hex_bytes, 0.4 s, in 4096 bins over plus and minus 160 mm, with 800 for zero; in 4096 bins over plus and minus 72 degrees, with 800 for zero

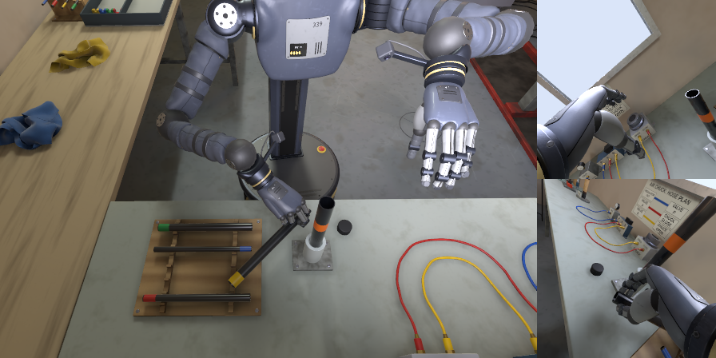R 65 701 362, 28 96 -8, 68 -26 -68, 19, tips 15 28 124, 24 61 125, 6 62 125, -9 40 59, -20 38 54. L 254 420 313, -9 87 -49, 16 50 85, 96, tips 15 12 123, 21 -106 124, 4 -106 125, -13 -107 122, -28 -104 102. Base. Camera 1530, -1 83 56, 100 1 0

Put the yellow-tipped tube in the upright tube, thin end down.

8DD8E241A7258E88DCF42800800800800800800800800800800800800800800800800800800800800800000800800800800800800800800800800800800800800800800800800
